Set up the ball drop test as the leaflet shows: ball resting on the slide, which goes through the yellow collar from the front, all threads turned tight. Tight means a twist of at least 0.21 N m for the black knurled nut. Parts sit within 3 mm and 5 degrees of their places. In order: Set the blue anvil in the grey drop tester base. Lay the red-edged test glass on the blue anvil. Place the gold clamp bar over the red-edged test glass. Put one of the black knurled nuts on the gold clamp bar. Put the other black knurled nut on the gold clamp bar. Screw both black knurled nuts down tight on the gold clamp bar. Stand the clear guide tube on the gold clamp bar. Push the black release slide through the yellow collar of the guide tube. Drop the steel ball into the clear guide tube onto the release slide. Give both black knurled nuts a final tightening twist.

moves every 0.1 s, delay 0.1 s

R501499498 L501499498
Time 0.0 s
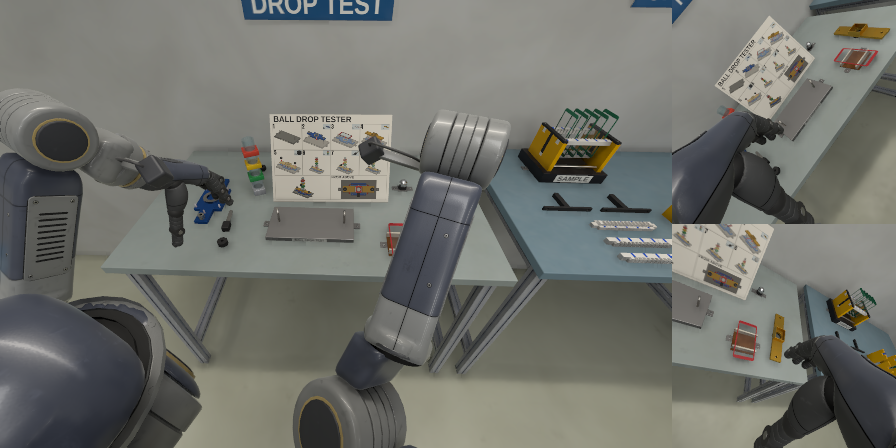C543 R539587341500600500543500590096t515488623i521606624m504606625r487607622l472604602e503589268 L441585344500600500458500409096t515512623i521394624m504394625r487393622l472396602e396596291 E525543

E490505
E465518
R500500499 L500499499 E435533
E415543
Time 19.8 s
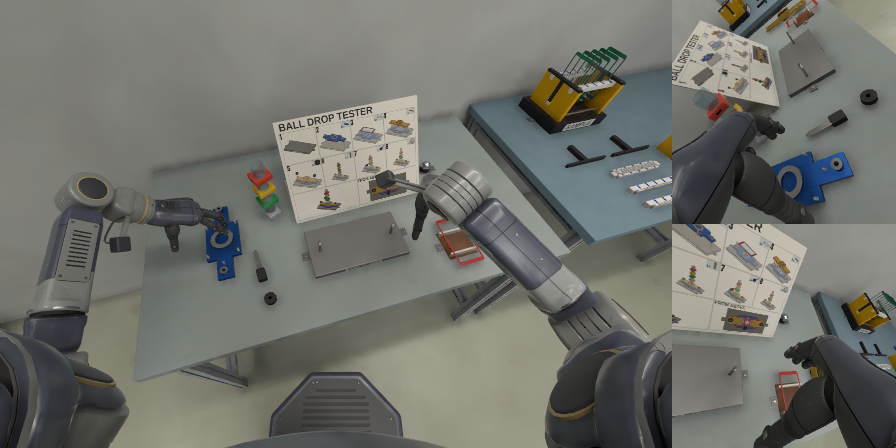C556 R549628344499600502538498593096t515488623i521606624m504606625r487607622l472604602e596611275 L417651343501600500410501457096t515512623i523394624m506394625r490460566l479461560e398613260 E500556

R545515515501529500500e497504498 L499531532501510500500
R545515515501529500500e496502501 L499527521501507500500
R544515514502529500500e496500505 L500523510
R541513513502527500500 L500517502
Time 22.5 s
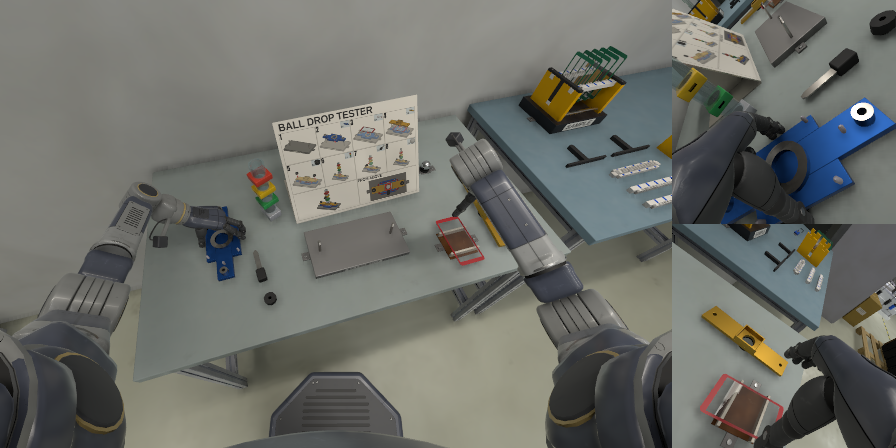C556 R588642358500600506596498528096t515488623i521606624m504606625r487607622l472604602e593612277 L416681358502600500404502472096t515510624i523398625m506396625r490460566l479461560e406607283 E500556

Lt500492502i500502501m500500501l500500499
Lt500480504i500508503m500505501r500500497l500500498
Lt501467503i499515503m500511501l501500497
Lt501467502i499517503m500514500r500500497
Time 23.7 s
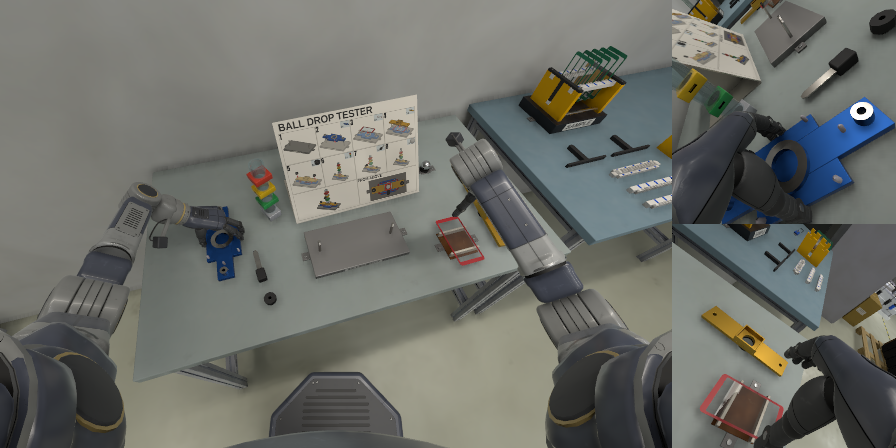C556 R588642358500600506596498528096t515488623i521606624m504606625r487607622l472604602e593612277 L416681358501600501404501472091t515505625i524400625m506399626r491459558l479460553e405608283 E500556

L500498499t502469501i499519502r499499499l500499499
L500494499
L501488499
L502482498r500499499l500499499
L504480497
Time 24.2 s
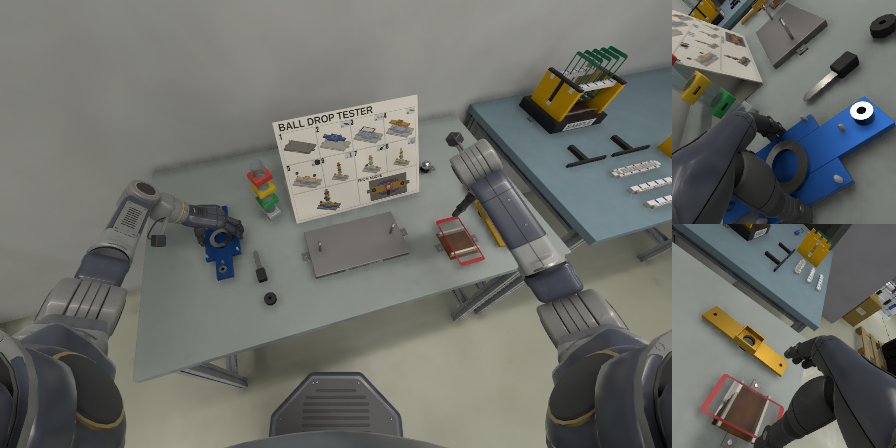C556 R588642358500600506596498528096t515488623i521606624m504606625r487607622l472604602e593612277 L416678358501600501404501472091t516506625i524400625m506400626r490458557l478459552e405608281 E500556

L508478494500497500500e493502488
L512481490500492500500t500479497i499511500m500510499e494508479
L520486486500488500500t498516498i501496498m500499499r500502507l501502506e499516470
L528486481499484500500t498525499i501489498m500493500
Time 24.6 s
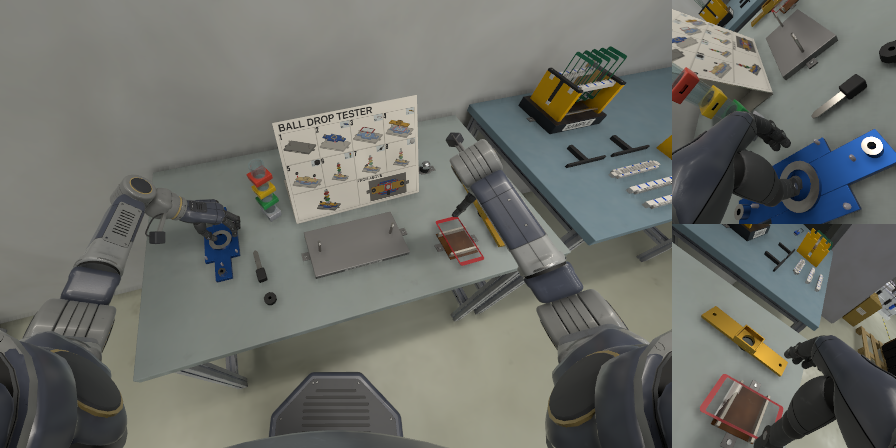C556 R588642358500600506596498528096t515488623i521606624m504606625r487607622l472604602e593612277 L420670355501600501407501464039t516472625i523420627m506416625r490458556l478458551e402610275 E500556

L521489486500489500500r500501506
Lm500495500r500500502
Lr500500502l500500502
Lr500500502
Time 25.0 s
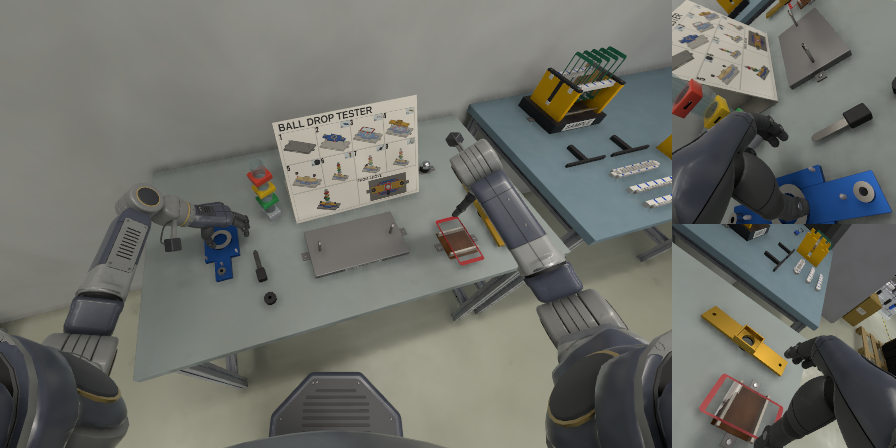C556 R588642358500600506596498528096t515488623i521606624m504606625r487607622l472604602e593612278 L427667351501600501412501453075t515498625i524408625m506408625r490459563l479460557e403616265 E500556

Lr500500502l500500502
Lr500500502
Lt500501500i500498500m500498500l500501501
L495494501500503500500t500510500i500490500m500490500
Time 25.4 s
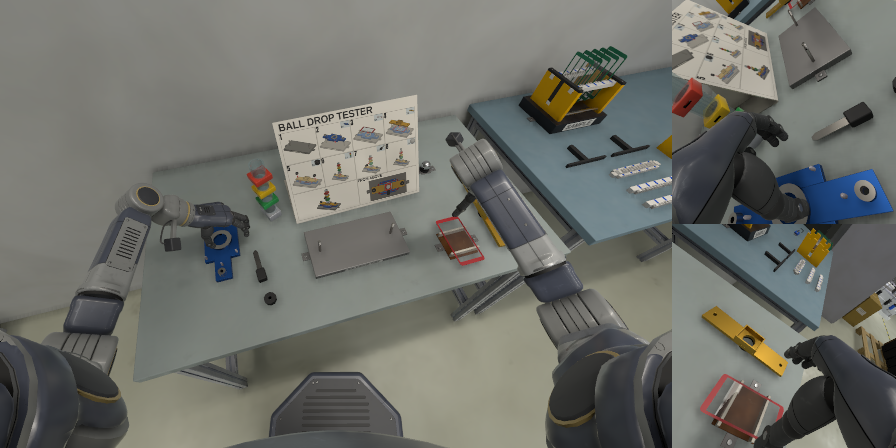C556 R588642358500600506596498528096t515488623i521606624m504606625r487607622l472604602e593612277 L427667351501600501412501453076t515499624i524408625m506408625r490460566l479460559e404616265 E500556

L487487506500507500500t500513498i500487499m500486500
L478487511500511500500
L470494515500515500500m500495500
L476506512500512499500
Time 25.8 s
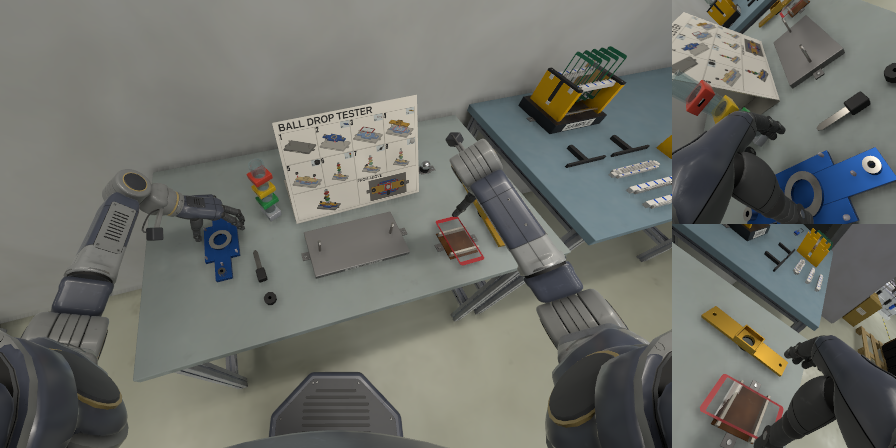C556 R588642358500600506596498528096t515488623i521606624m504606625r487607622l472604602e593612278 L419663355501600501407501465096t515511623i524395624m506394625r490460566l478461560e400611271 E500556

L490517505500505499500i500499500
L499519499
L501512498
L501505498
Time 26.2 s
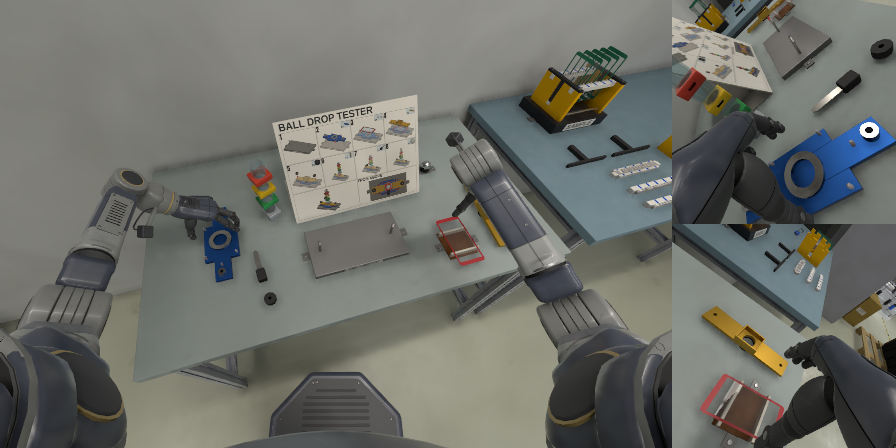C556 R588642358500600506596498528096t515488623i521606624m504606625r487607622l472604602e593612277 L415669357502600500404502472096t515512622i524394624m506393625r490460566l478461560e401606279 E500556

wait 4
L500499499
hold
hold
hold
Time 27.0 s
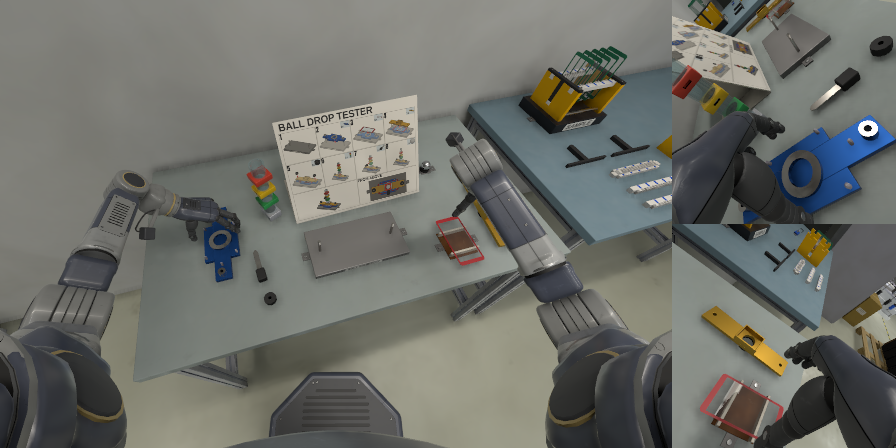C556 R588642358500600506596498528096t515488623i521606624m504606625r487607622l472604602e593612277 L415670357502600501404502472096t515512622i524394624m506393625r490460566l478461560e401607279 E500556

L500502499
L500510499500501501500
L500517499
L500519499500500500500
L501517499
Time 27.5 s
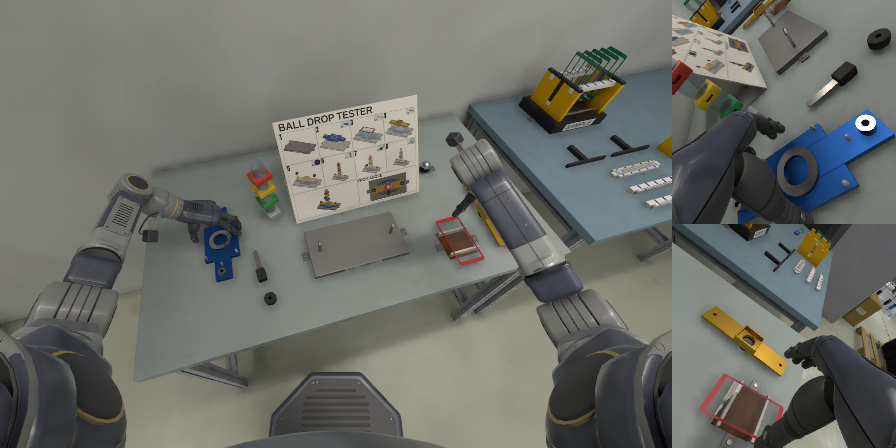C556 R588642358500600506596498528096t515488623i521606624m504606625r487607622l472604602e593612277 L415675357501600500404501473096t515512622i524394624m506393625r490460566l478461560e403607281 E500556

L501513499
L500508499
hold
hold
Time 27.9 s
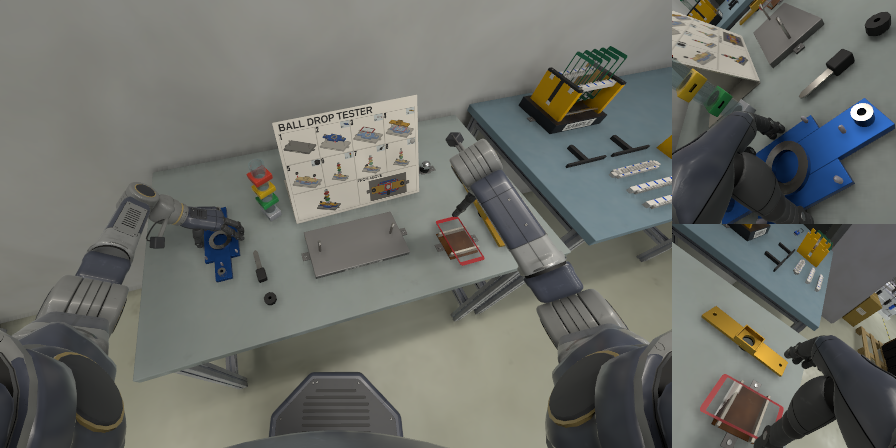C556 R588642358500600506596498528096t515488623i521606624m504606625r487607622l472604602e593612277 L415681357501600500404501472096t515512622i524394624m506393625r490460566l478461560e405607283 E500556

hold
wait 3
Lt500488502i500506501m500506500
Li500512501m500512500
Li500512501m500512500
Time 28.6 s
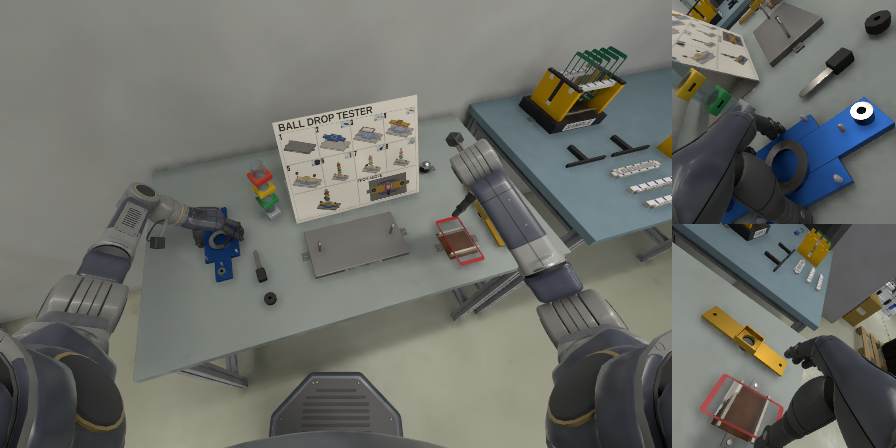C556 R588642358500600506596498528096t515488623i521606624m504606625r487607622l472604602e593612277 L415681357501600500404501472095t515507624i524398625m506397625r490460566l478461560e405607283 E500556

Lt500490502i500504501m500501500r500500499
Lt501477502i499507503m500505501r500500497l501499498
Lt501464501i499513503m500511501
Lt502465500i499517503m500514500r500500497l501499497
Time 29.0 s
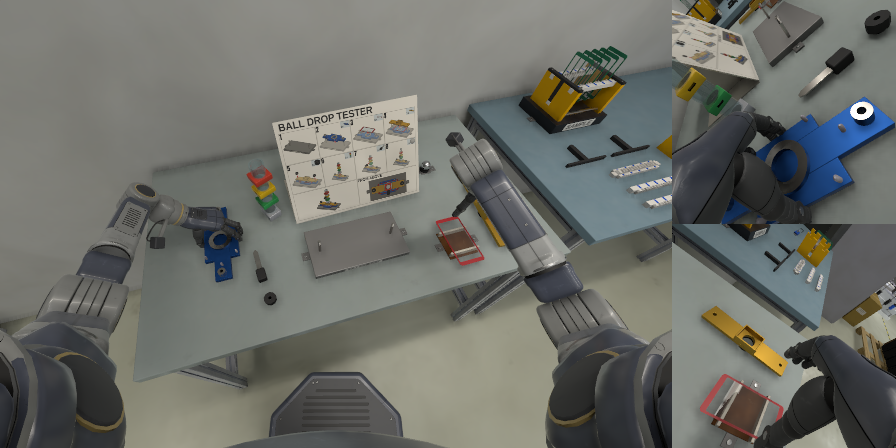C556 R588642358500600506596498528096t515488623i521606624m504606625r487607622l472604602e593612277 L415681357501600500404501472091t515505624i524398625m506398625r490460564l479461559e405607283 E500556

Li499519503m500516500r500500497
Lr500500497l500500498
Lr500500497l500500498
Lr500500497l500500498
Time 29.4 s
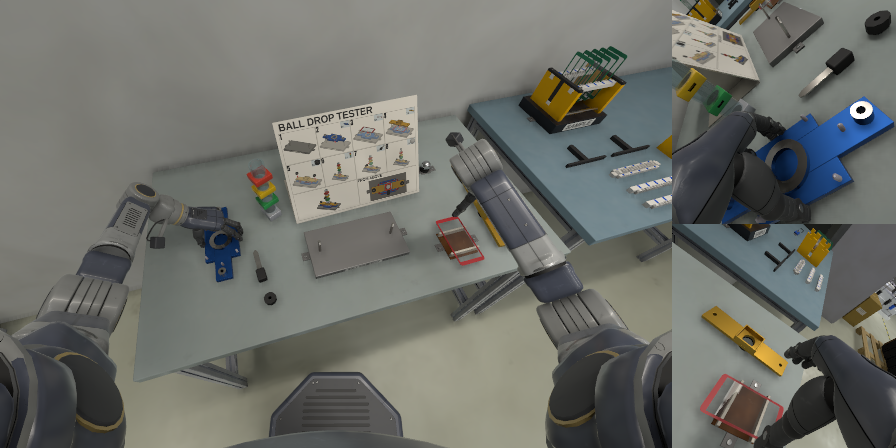C556 R588642358500600506596498528096t515488623i521606624m504606625r487607622l472604602e593612277 L415681357501600500404501472090t515504624i524398625m507398625r490460561l479460556e405607283 E500556

hold
Lr500499497l500499498
L500496499
L501490498
L502484499r499499499l500499498
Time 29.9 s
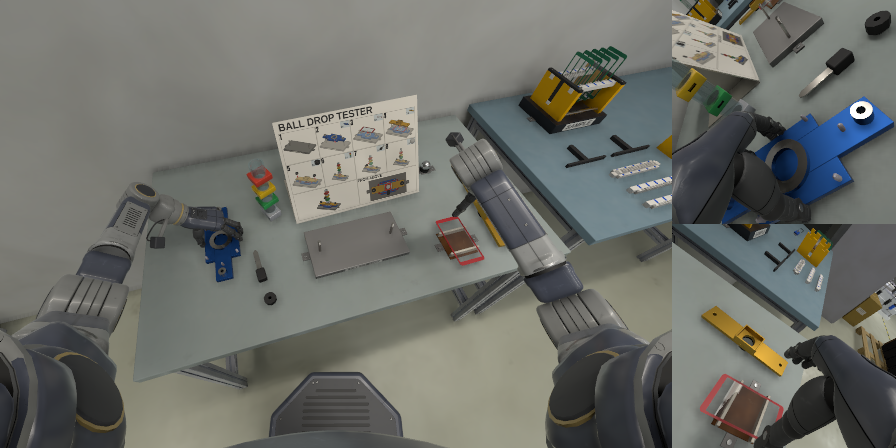C556 R588642358500600506596498528096t515488623i521606624m504606625r487607622l472604602e593612277 L415681357501600500404501472090t515504624i524398625m507398625r490459557l479459553e405607283 E500556

L504480498e492497494
L507478496500498500500
L513479495500494500500m499516500r500499499
L521481492500489500500
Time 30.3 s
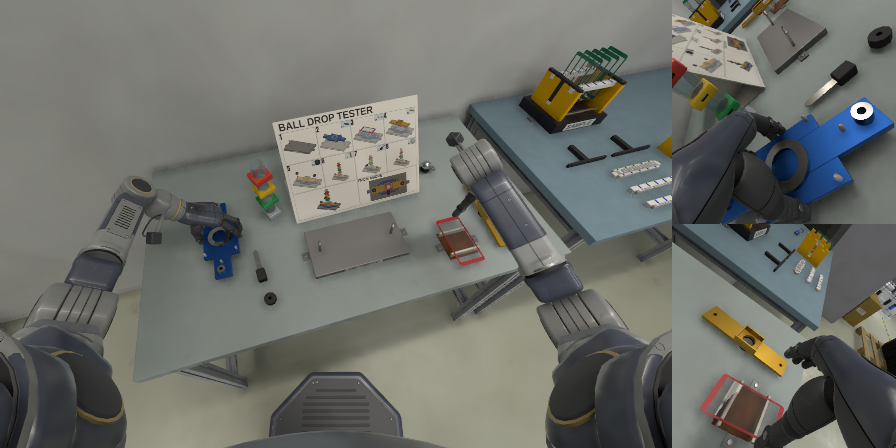C556 R588642358500600506596498528096t515488623i521606624m504606625r487607622l472604602e593612277 L416674356501600500404501471090t515504624i524398625m507398625r490458557l478458551e402608278 E500556

L532482489500484500500
L539481487501482500500
L543479486501481500500
L544479486500480500500
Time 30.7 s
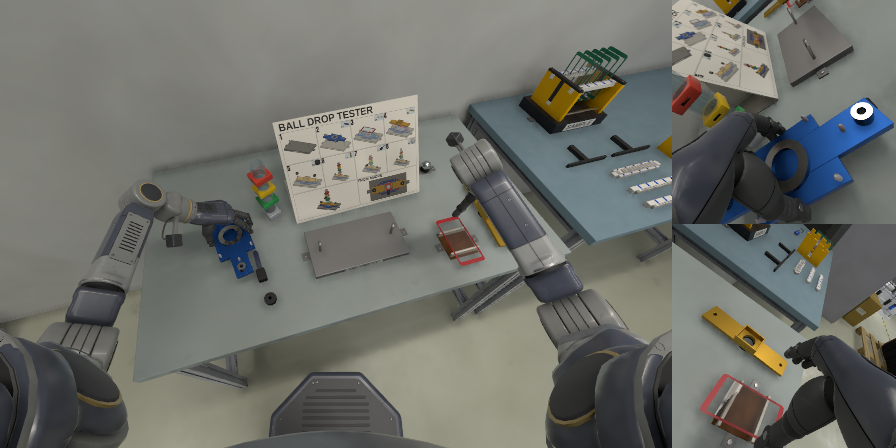C556 R588642358500600506596498528096t515488623i521606624m504606625r487607622l472604602e593612277 L429667352500600501413501451090t515504624i524398625m506398625r490457556l478458551e404616265 E500556

L544480486500480499500e520517479
L544481487500480499500e522515483
L544481489500480500500e525514488
L545483491500479500500e526513494
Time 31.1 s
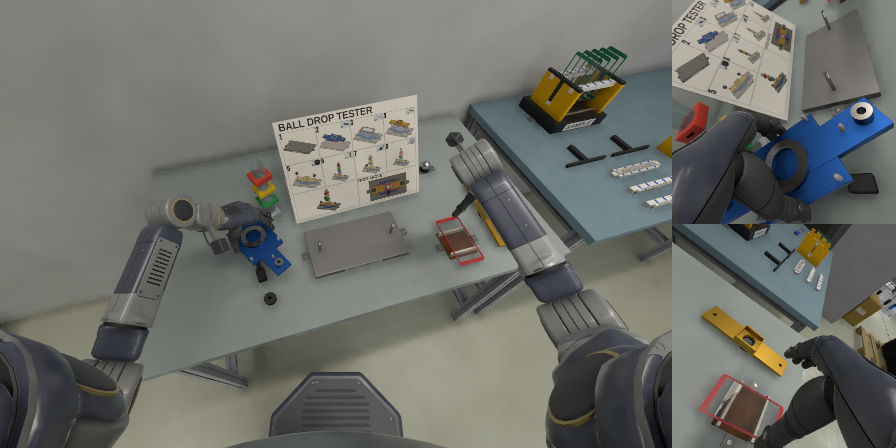C556 R588642358500600506596498528096t515488623i521606624m504606625r487607622l472604602e593612277 L448660347500600501431501427090t515504624i524398625m506398625r490457556l478458551e414624255 E500556

L546486495501479499500e523510500
L547488498501479499500e518505509
L547491501500479500500e512501520
L546494504500479500500e509497531
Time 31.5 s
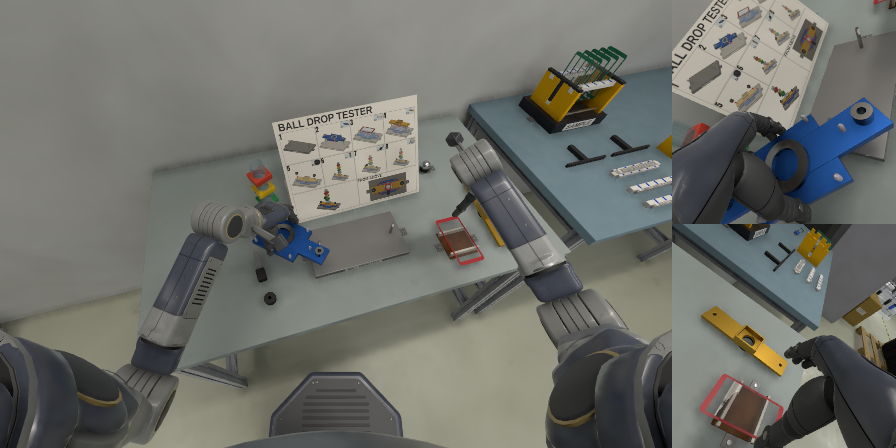C556 R588642358500600506596498528096t515488623i521606624m504606625r487607622l472604602e593612278 L468654345500600501458501409090t515504624i524398625m506398625r490457556l478458551e424629255 E500556

L544496508500479500500e509493540
L544497511500479500500e514488546
L546498512501480500500e521485549
L546498512501480499500e528483547
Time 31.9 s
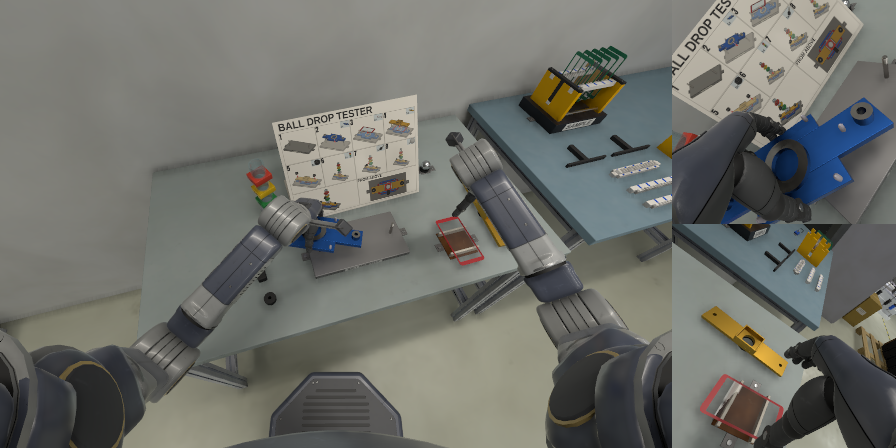C556 R588642358500600506596498528096t515488623i521606624m504606625r487607622l472604602e593612277 L488653348499600500488500401090t515504624i524398625m506398625r490457556l478458551e429626271 E500556

L544498511501481499500e535482542
L541499509501482499500e539482535
L533503507501485500500t500468500m500516500e535484524
L523507505500489500500e527489514
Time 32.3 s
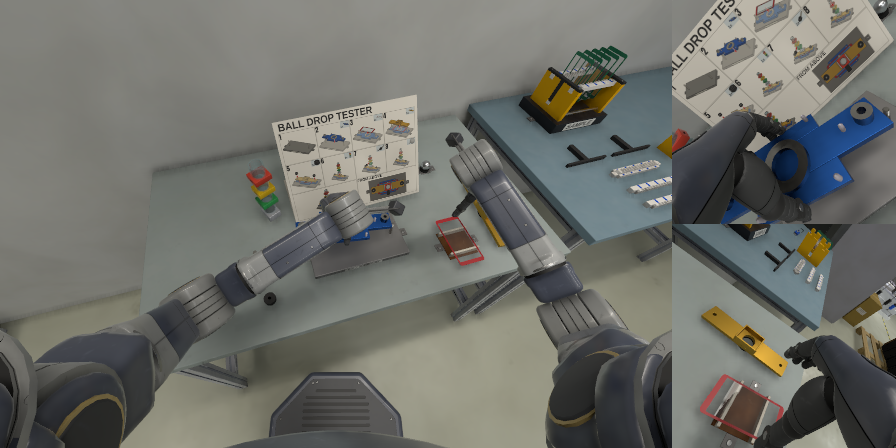C556 R588642358500600506596498528096t515488623i521606624m504606625r487607622l472604602e592612277 L507654354499600501517501402090t515504624i524398625m506398625r490457556l478458551e444619289 E500556

L512511502500494499500e515495505
L504512500e505499500
L500509499
L499504498
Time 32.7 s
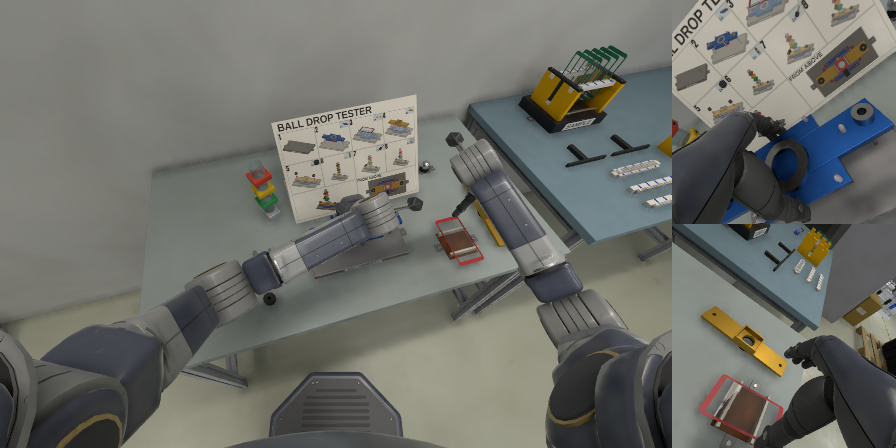C556 R588642358500600506596498528096t515488623i521606624m504606625r487607622l472604602e592612277 L513659356499600501528501404090t514504624i524398625m506398625r490457556l478458551e451616292 E500556

hold
L499498499
hold
hold
